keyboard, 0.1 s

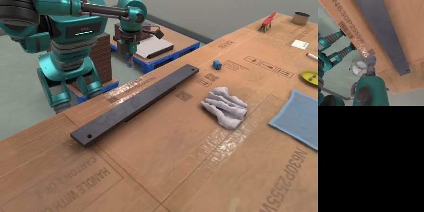R -61 392 690, 0 100 0, 52 0 -85, 40. Camera 522, 5 63 78, 100 -9 0

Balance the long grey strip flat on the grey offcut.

-
